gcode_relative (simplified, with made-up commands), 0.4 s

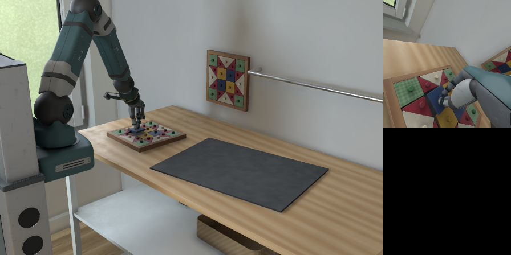R 514 248 52, 0 0 -100, 89 45 0, 1, tips 15 34 125, 16 57 126, 7 43 68. Base. Camera -488 -1322 710, 60 73 -34, 77 -64 0

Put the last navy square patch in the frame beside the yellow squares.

G91 G1 X1.0 Y-0.3 Z-10.9 A1.8 B0.8 C-2.7 S0.0
